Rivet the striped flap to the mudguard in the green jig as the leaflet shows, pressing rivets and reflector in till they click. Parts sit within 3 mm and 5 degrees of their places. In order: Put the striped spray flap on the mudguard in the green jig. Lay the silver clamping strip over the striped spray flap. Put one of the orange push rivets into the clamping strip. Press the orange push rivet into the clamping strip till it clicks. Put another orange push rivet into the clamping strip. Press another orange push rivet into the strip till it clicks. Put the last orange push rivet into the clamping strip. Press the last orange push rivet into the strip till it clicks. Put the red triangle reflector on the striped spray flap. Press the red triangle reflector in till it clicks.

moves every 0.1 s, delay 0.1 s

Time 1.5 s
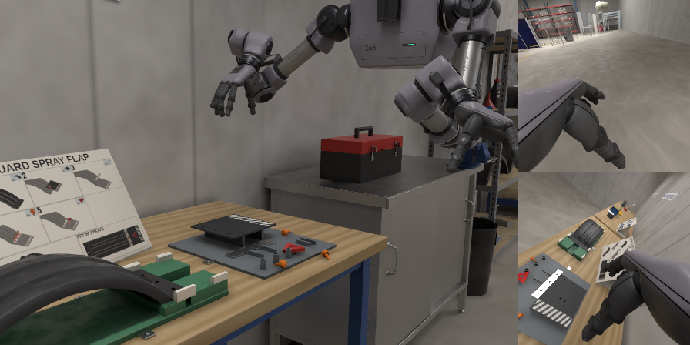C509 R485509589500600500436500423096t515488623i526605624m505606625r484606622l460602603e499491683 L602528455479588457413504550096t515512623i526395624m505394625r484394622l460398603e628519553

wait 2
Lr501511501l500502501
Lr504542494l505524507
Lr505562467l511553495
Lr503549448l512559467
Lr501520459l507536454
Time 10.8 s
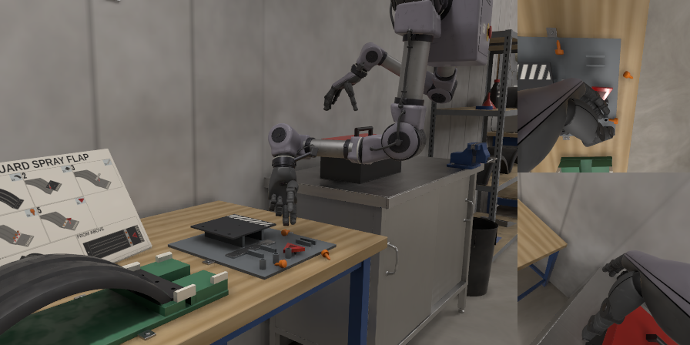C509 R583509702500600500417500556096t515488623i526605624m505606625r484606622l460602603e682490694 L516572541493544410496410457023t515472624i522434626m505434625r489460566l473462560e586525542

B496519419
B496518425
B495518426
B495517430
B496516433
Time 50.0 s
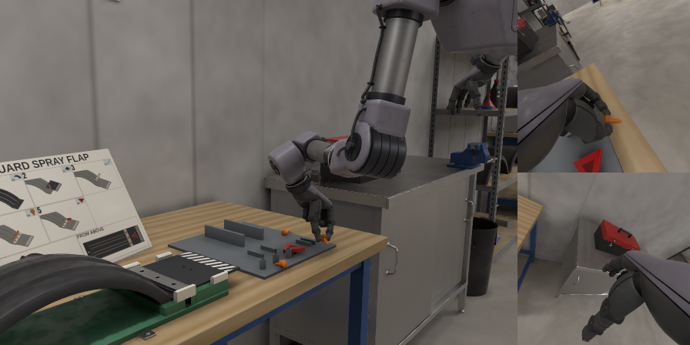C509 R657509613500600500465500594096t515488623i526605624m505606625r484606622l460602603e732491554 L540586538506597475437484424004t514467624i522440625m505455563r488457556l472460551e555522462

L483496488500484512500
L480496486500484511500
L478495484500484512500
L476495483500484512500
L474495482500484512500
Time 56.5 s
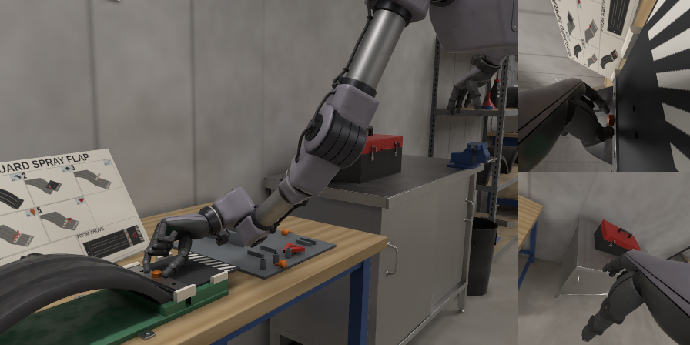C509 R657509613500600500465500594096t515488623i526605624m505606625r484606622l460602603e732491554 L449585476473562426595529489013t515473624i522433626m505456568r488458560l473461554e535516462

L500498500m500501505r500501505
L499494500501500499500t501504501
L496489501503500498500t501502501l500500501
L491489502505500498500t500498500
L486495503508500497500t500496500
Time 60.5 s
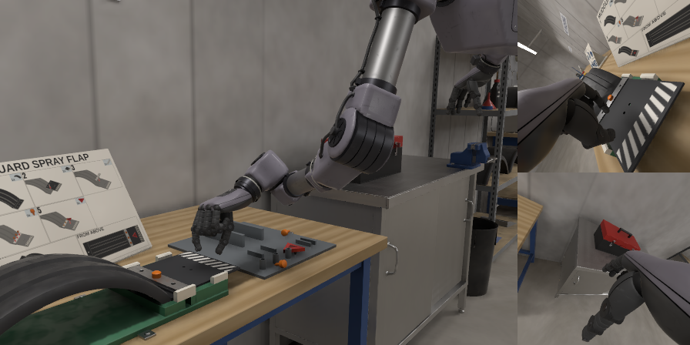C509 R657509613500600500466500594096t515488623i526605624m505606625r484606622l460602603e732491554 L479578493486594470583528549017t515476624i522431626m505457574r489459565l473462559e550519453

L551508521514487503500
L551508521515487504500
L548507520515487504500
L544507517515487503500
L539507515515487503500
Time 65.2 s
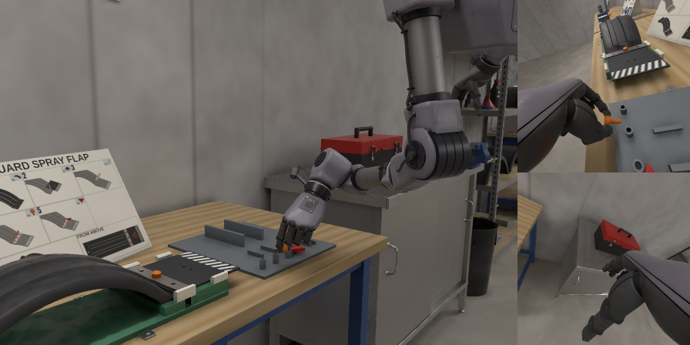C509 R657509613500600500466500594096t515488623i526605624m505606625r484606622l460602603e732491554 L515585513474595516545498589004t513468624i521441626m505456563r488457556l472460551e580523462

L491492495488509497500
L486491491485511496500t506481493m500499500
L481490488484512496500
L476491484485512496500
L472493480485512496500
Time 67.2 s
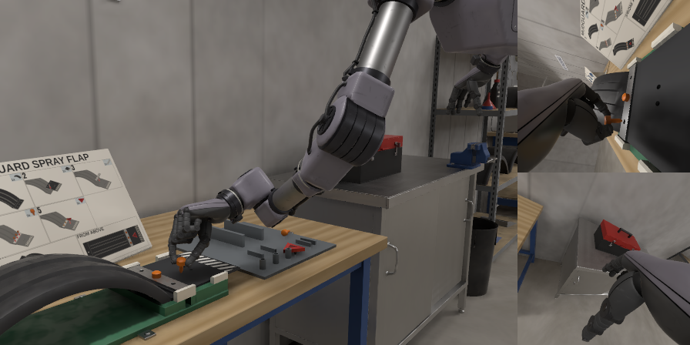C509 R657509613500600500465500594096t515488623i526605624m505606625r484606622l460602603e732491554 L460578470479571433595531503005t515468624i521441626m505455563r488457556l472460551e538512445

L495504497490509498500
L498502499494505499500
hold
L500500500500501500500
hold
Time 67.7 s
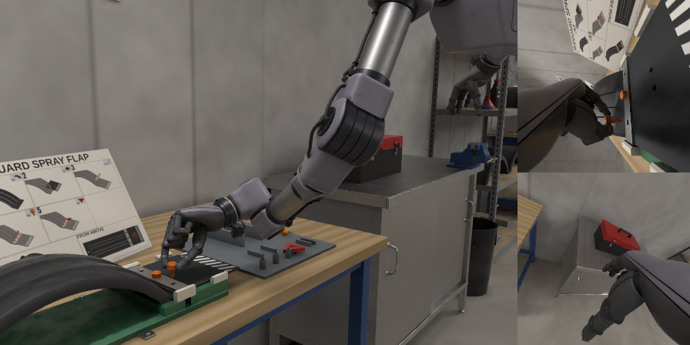C509 R657509613500600500466500594096t515488623i526605624m505606625r484606622l460602603e732491554 L458578468474563427596528489005t515468624i521441626m505455563r488457556l472460551e539513446

hold
L500501501500501499500
L500503500500502497500
L501505499499502497500
L500506499499502498500
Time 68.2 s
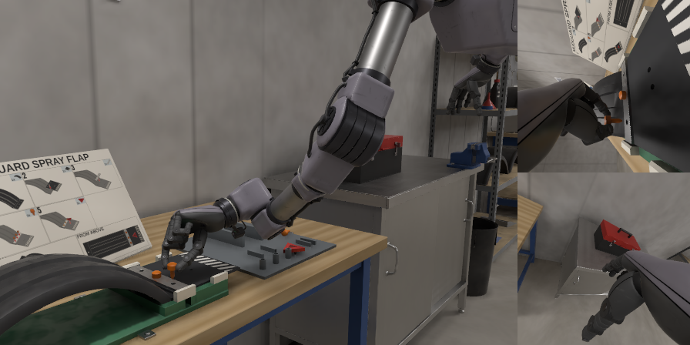C509 R657509613500600500465500594096t515488623i526605624m505606625r484606622l460602603e732491554 L458579468473563427596525487005t515468624i521441626m505455563r488457556l472460551e539512445

L500506500500501499500
L500506499
L501506499500500499500
L501506500
L500506501
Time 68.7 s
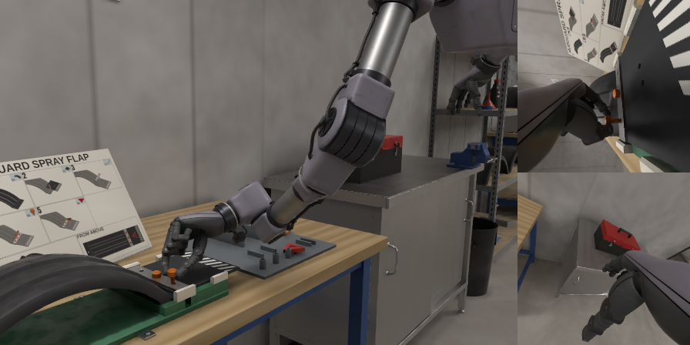C509 R657509613500600500466500594096t515488623i526605624m505606625r484606622l460602603e732491554 L458582467474563427596523485005t515468624i521441626m505455563r488457556l472460551e539513447

L500506500
L500505500
L500504499
hold
L500501500
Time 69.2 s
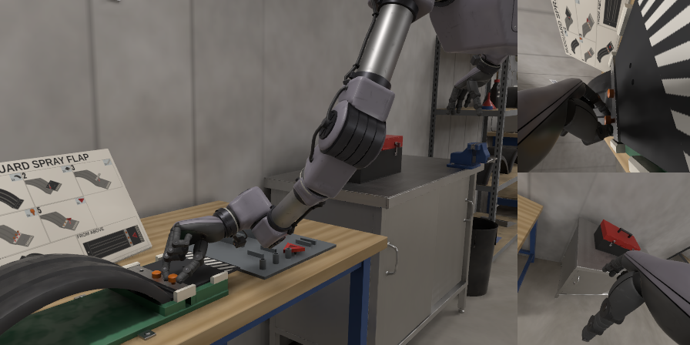C509 R657509613500600500466500594096t515488623i526605624m505606625r484606622l460602603e732491554 L458585468474563427596523485005t515468624i521441626m505455563r488457556l472460551e540514448

hold
hold
Lt504485496i499515494
Lt501494499i499506498
Lt500500499i500499500
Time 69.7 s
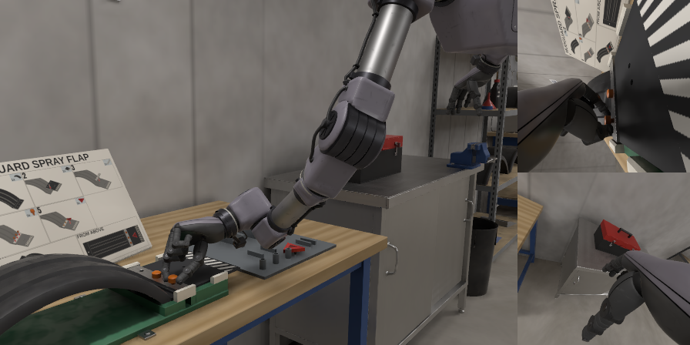C509 R657509613500600500465500594096t515488623i526605624m505606625r484606622l460602603e732491554 L458585468474563427596523485005t515468624i521441626m505455563r488457556l472460551e540514448

Lt500500499
Lt500501500
Li500500499
Lt500502500i500498500
Lt501505500i501493500m500501503r500501502l500501502
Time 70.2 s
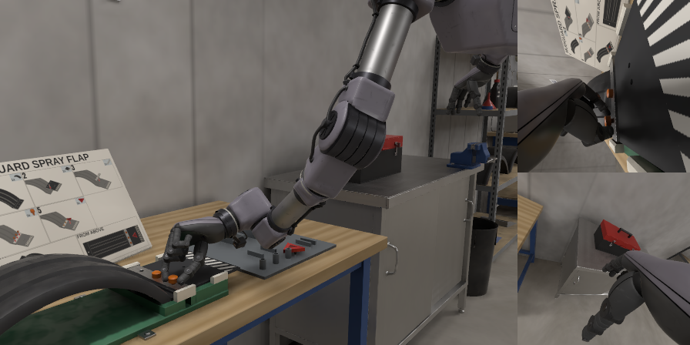C509 R657509613500600500465500594096t515488623i526605624m505606625r484606622l460602603e732491554 L458585468474563427596523485009t514471624i522439625m505455563r488457556l472460551e540514448

Li501494500m500501506r500501505l500501504
Li500497500m500500506r500501505l500501504
Lm500500506r500501506l500501505
L500499500m500501505r500501505l500501504
L500496500m500501504r500501504l500501503
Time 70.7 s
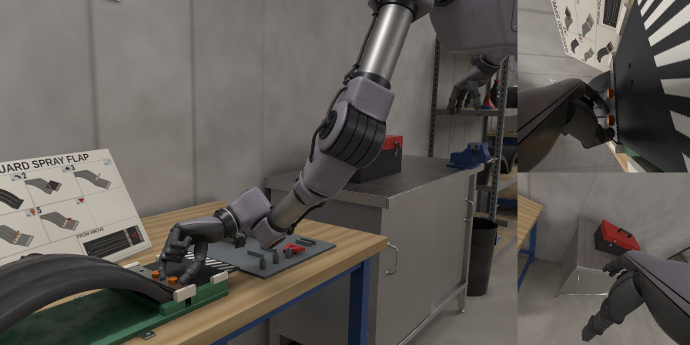C509 R657509613500600500465500594096t515488623i526605624m505606625r484606622l460602603e732491554 L458585468474563427596523485015t515474624i522433626m505456571r489459563l473462557e540514448

L498492500501500500500
L495489501503500499500t500499500l500500501
L490492502506500498500m500500501
L487499503508500497500
L490505503506500498500
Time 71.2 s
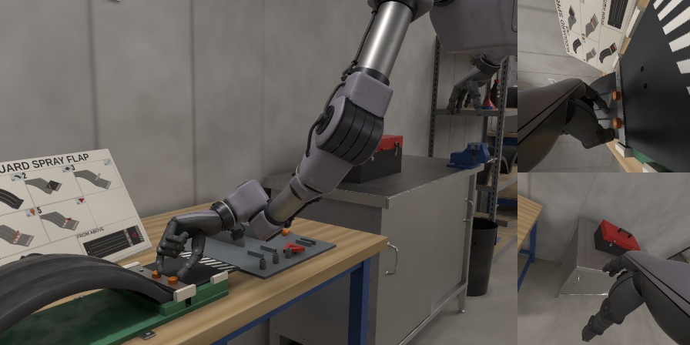C509 R657509613500600500465500594096t515488623i526605624m505606625r484606622l460602603e732491554 L456582468475568431597522487014t515474624i522433626m505457574r489460566l473462559e536511445

L496508502
L499508501t502498500
L500507500t505497500
L500506498t507497501
L500506497t509496501
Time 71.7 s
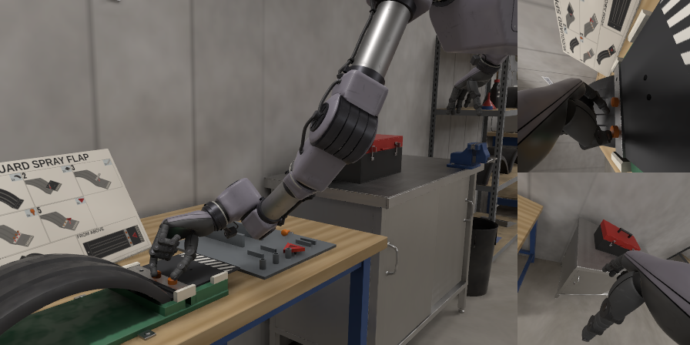C509 R657509613500600500466500594096t515488623i526605624m505606625r484606622l460602603e732491554 L454584469476571433597521487016t509476624i522433626m505457574r489460566l473462559e536511446

L502506498t511496501
L503505499t512495500
L501505500t513495500
L498505501t514496500
L498505500t515496500
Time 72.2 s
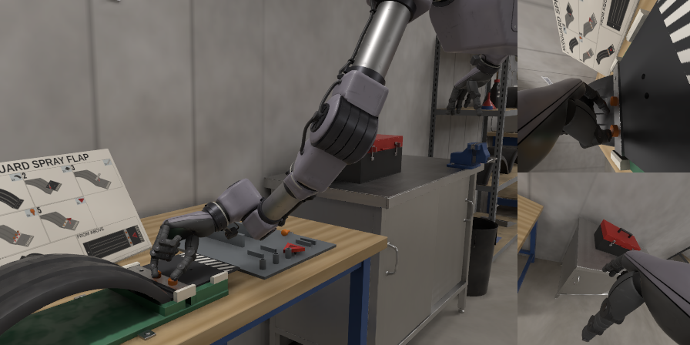C509 R657509613500600500465500594096t515488623i526605624m505606625r484606622l460602603e732491554 L454584469476570433597521487015t509475624i522433626m505457574r489460566l473462559e536511447

L500504499t516495500
L501498499t517493500
L501490499t517493499
L500484501t515493499
L499480504t510492498
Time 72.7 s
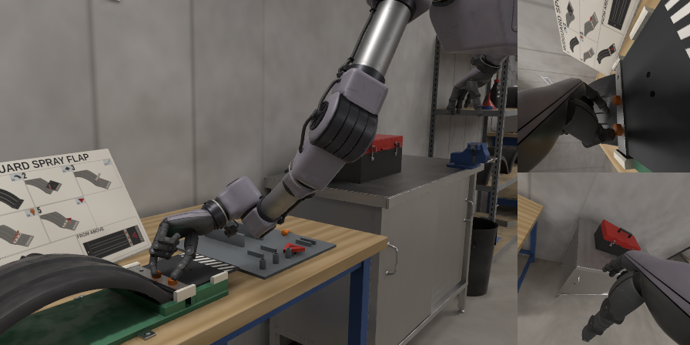C509 R657509613500600500465500594096t515488623i526605624m505606625r484606622l460602603e732491554 L454581467476571433597520487016t520476625i522433626m505457574r489460566l473462559e535509443

L499486504t501495499
L501494499t492503501
Lt490505501
Lt492504500
L500500501t496502500
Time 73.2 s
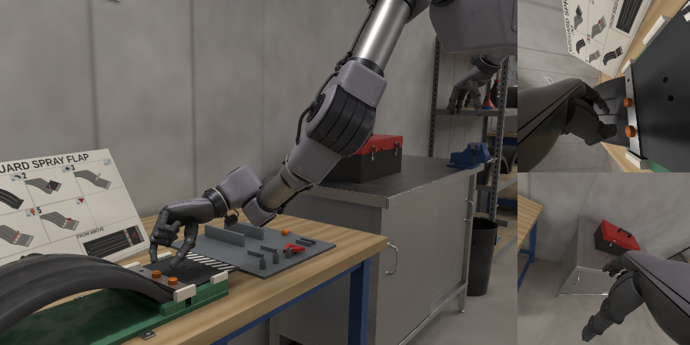C509 R658509613500600500466500594096t515488623i526605624m505606625r484606622l460602603e732491554 L454576469476571434597521487013t518473625i522433626m505457574r489460566l473462559e533508441

L503499506502501499500t498503500i500498500
L508498513504503499500
L516498524508505498500
L524499535512507496500
L528500542515508494500
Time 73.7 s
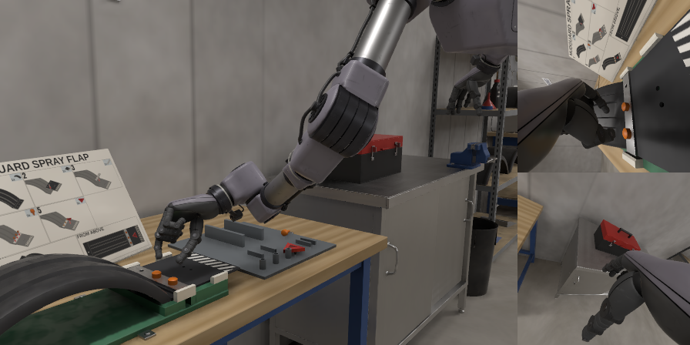C509 R657509613500600500465500594096t515488623i526605624m505606625r484606622l460602603e732491554 L458576477474577441597521484017t515476624i522431626m505457574r489460566l473462559e536508439

L527501543516508493500
L528502544518507492500
L528502545518506492500
L529503545518505492500
L529503546518505492500
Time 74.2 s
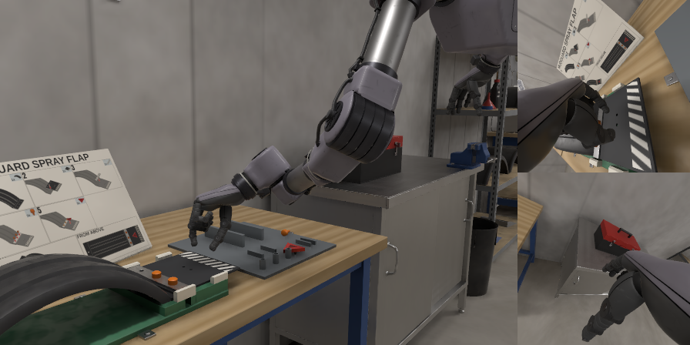C509 R657509613500600500466500594096t515488623i526605624m505606625r484606622l460602603e732491554 L473577500479593469596515477017t515476624i522431626m505457574r489460566l473462559e543512440

L529504547518504491500
L528504546517503491500
L529504547518503490500
L529504546517502490500
L529505547517501490500
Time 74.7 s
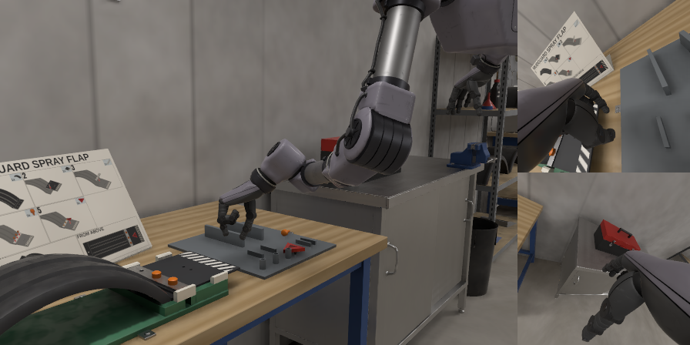C509 R657509613500600500466500594096t515488623i526605624m505606625r484606622l460602603e732491554 L488579526493600501596507475017t515476624i522431626m505457574r489460566l473462559e553518448

L528506546516501491500
L528506546516501491500
L528506545516501490500
L529506547515501490500
L529507547515501490500
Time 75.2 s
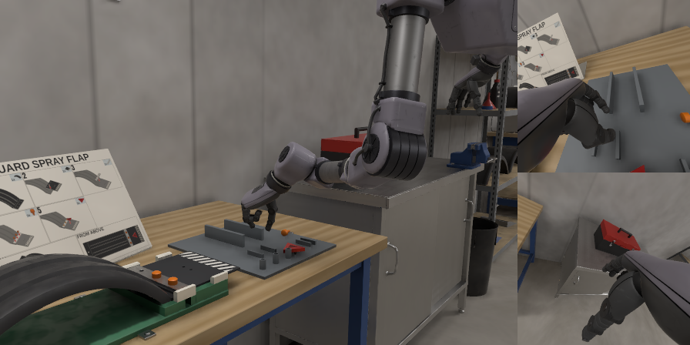C509 R657509613500600500466500594096t515488623i526605624m505606625r484606622l460602603e732491554 L503582551509595529597498474017t515476624i522431626m505457574r489460566l473462559e563523462

L527508545514501490500
L524509540513501491500
L517507528510502494500
L510505515506501496500
L503503505503501498500
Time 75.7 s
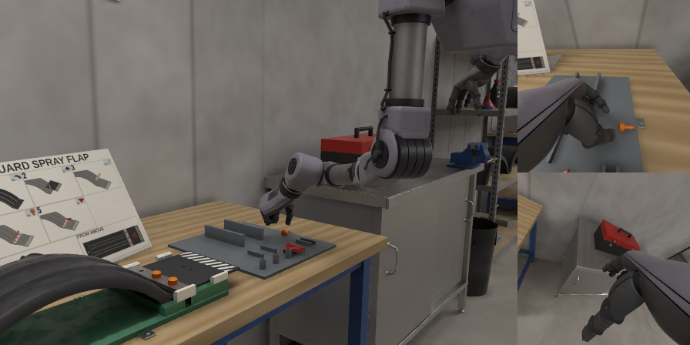C509 R658509614500600500466500594096t515488623i526605624m505606625r484606622l460602603e732491554 L515586572523585548595491471017t515476624i522431626m505457574r489460566l473462559e568525473

hold
L500500500
hold
L500501500
L502505504
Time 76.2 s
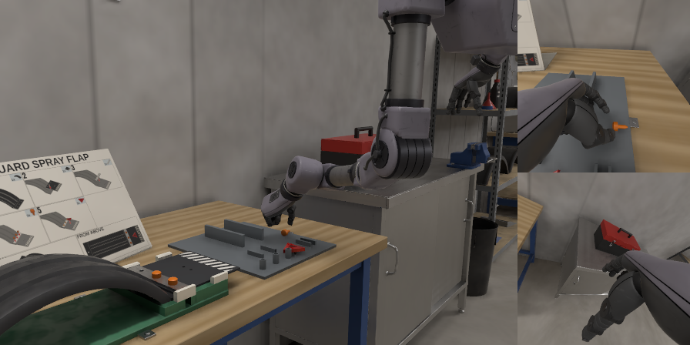C509 R657509613500600500466500594096t515488623i526605624m505606625r484606622l460602603e732491554 L516586572524584549595490470017t515476624i522431626m505457574r489460566l473462559e568525473

L503511509500499500500
L504517511
L504521510
L502517506
L501511502
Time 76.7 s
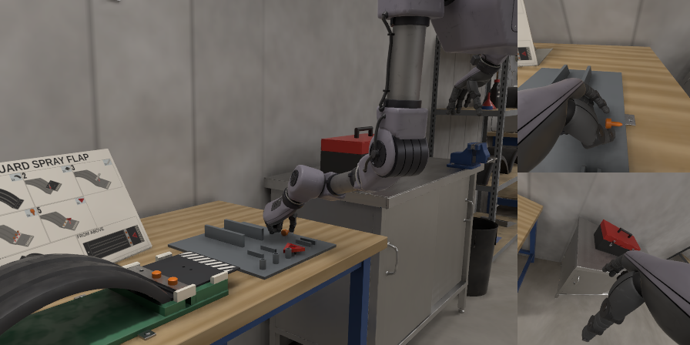C509 R657509613500600500466500594096t515488623i526605624m505606625r484606622l460602603e732491554 L517594577524584549595490471017t515476624i522431626m505457574r489460566l473462559e569525480

hold
L500502499
hold
Lt500496500i500504500
Lt500494500i499505500
Li499506500
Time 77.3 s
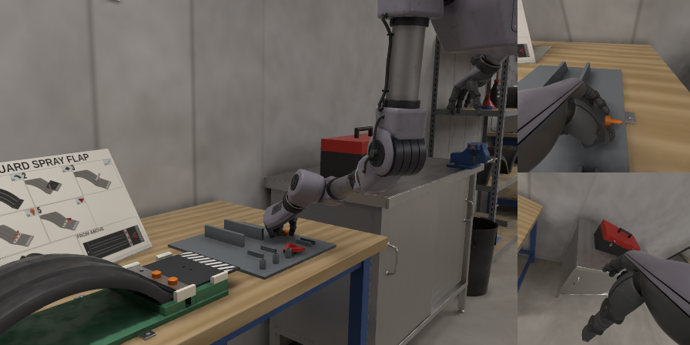C509 R657509613500600500465500594096t515488623i526605624m505606625r484606622l460602603e732491554 L517595577524584549595490471012t515473624i522434626m505457574r489460566l473462559e568525480

Lt500495500i499506500
Lt500496500i499506500
Lt500495500
Lt501494498i500507497m500500499
Lt501487496i499513495m500500497r500500497l500500497
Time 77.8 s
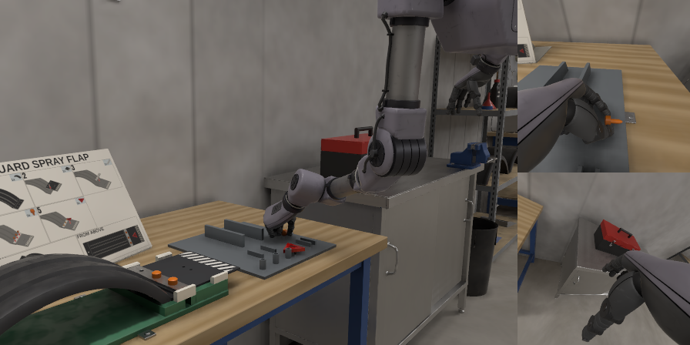C509 R657509613500600500466500594096t515488623i526605624m505606625r484606622l460602603e732491554 L517595577524584549595490471006t515469625i522439626m505457574r489460566l473462559e568525480

Lt502481493i499518492
Lm500500497r500500497
L500499500t503481494i499518493m500500497r500500497l500500498
L500496500t503482494m500500497l500500498
L500491500t504482494m500500497r500500497l500500498
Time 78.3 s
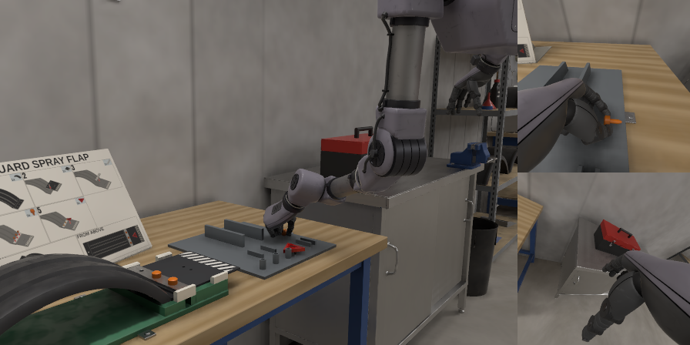C509 R657509613500600500465500594096t515488623i526605624m505606625r484606622l460602603e732491554 L517595577524584549595490471004t513467624i522440625m505457569r489460561l473462555e569525480

L500483500m500500497r500499497l500499498
L500480500t504487496i499513495m500500497l500499498
L500481500t503492498i499509497m500500497r500499498l500499498
L500487500t503492498m500500497r500499498l500499498
L500493500i499509497m500499498
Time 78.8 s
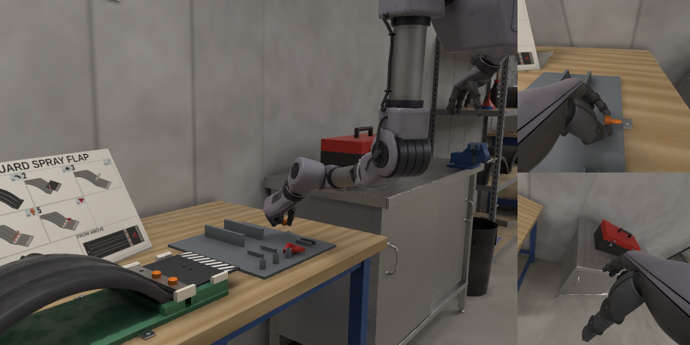C509 R657509613500600500465500594096t515488623i526605624m505606625r484606622l460602603e732491554 L517586577524584549595490471005t514468624i522440626m505456564r488458557l472461552e570525477

Lr500499499l500499499
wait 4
L499500501
hold
L500500501
hold
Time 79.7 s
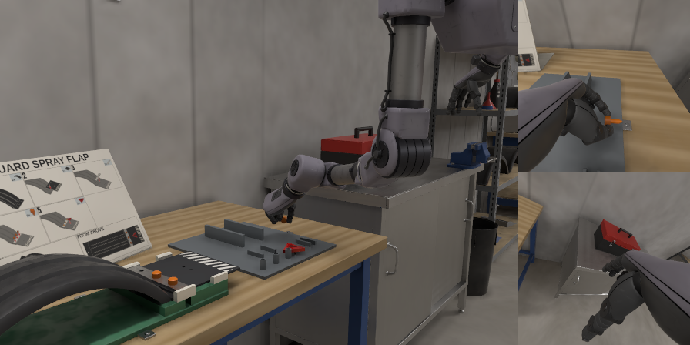C509 R657509613500600500465500594096t515488623i526605624m505606625r484606622l460602603e732491554 L517586577524584549595490471006t515469624i522440626m505456563r488457556l472460551e570525477

hold
L498499498498500502500
L495497495496500505500
L487495485494500508500
L479493474491500511500
L470493464489500514500
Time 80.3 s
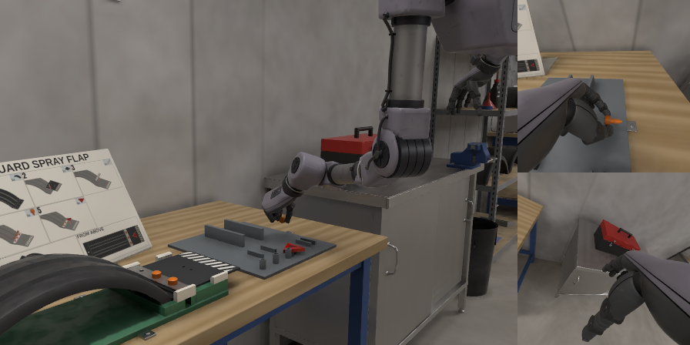C509 R658509614500600500465500594096t515488623i526605624m505606625r484606622l460602603e732491554 L514585573517588544596496471006t515469624i522440626m505456563r488457556l472460551e569525474

L466493460489501515500t502490497
L464494458488501514500t503488496i499511496
L464494458488501514500t503486496i499513495
L465495459487501514500t503484495i499515494
L465496459487501513500t503483495i499517494
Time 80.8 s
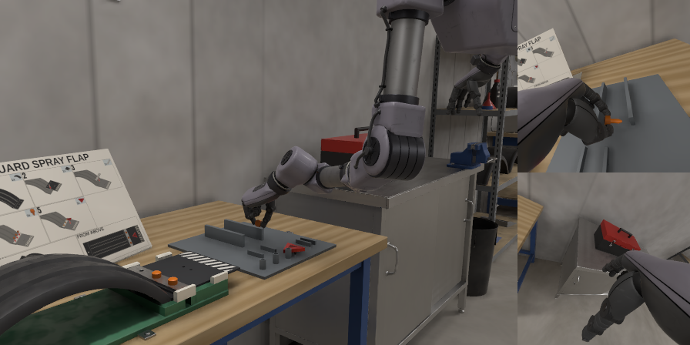C509 R657509613500600500465500594096t515488623i526605624m505606625r484606622l460602603e732490554 L495581551494597524594513469005t515468624i522440625m505456563r488457556l472460551e559522460

L464496458486501513500t503481494i498518493
L464496458485501513500t504484495i499516494m500499499
L464497458484501513500t504482494i499518493
L464497459484501512500i498519492
L464497459484500512500t504483495i499517493
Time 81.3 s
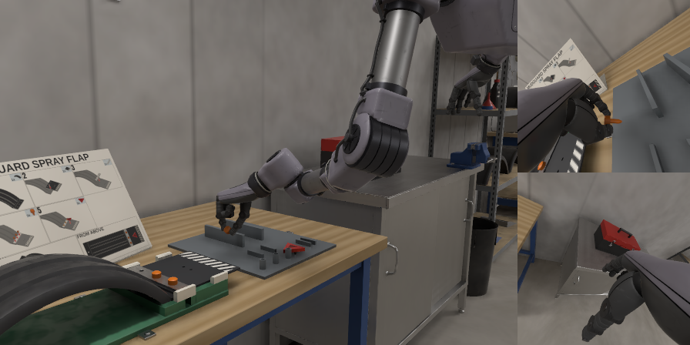C509 R657509613500600500465500594096t515488623i526605624m505606625r484606622l460602603e732490554 L476579528473596499589525461005t514468624i522441626m505455562r488457556l472460551e547517449

L464497458484500512500t504485495i499515494
L464498458484499512500t503487496i499513495
L464498459484498511500t503489497i499511496
L464499460483496511500t503490498i499509497
L466499462483495510500
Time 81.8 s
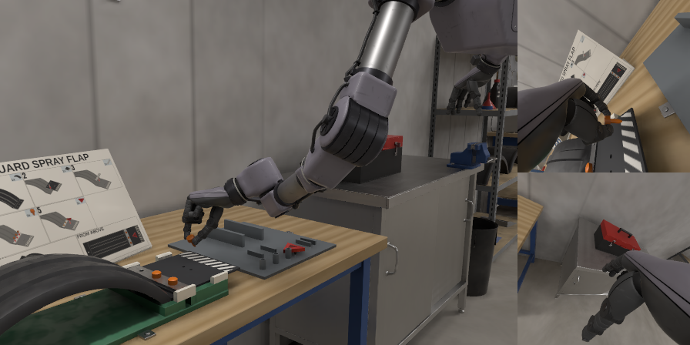C509 R657509613500600500465500594096t515488623i526605624m505606625r484606622l460602603e732490554 L457578505455585472584530455006t515468624i522440626m505455562r488457556l472460551e537511444

L467501463484494510500t502488497i499511496
L469501465484493510500t502486495i499513495
L474502471485492509500t502488496i499511496
L480503479487492508500t503486496i499513495
L488503488491494506500t503485495i499515494
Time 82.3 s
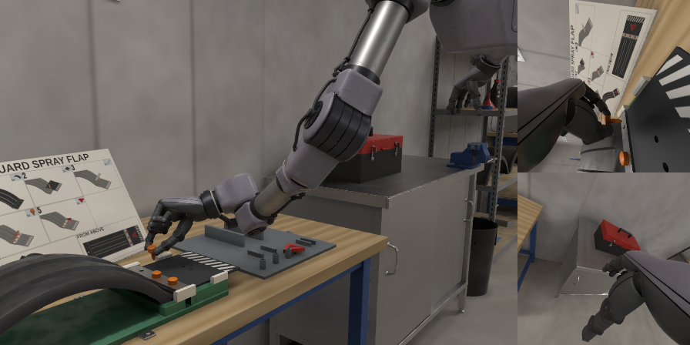C509 R657509613500600500466500594096t515488623i526605624m505606625r484606622l460602603e732491554 L441577487447564444584531456006t515468624i522440626m505455562r488457556l472460551e532512451

L495502495495496504500t503483494i499517493
L499501499497498502500t502488497i499511496
L500501500t502491498i499508497
hold
hold
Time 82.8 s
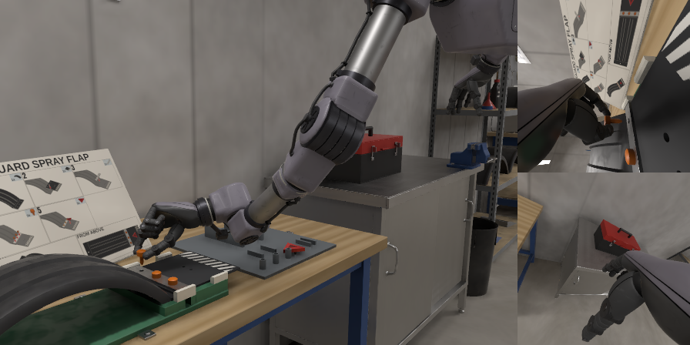C509 R657509613500600500465500594096t515488623i526605624m505606625r484606622l460602603e732491554 L439578484447557437585532458006t515468624i522440626m505455562r488457556l472460551e532513455

hold
L500502500
L499504500499501499500
L499506501
L500506501
